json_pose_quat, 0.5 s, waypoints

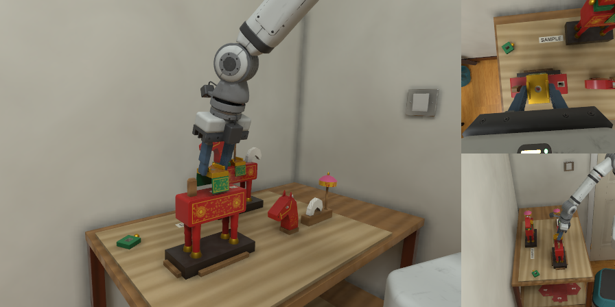R 504 311 1038, 30 9 -95, 29 -96 0, 43. Camera -80 515 1177, 91 -38 -17, -38 -92 2
{"arm": {"position": [0.504, 0.311, 1.038], "rotation": [0.023, -0.977, -0.145, -0.156], "gripper": 0.043}}

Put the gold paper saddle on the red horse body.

{"arm": {"position": [0.505, 0.310, 1.012]}}
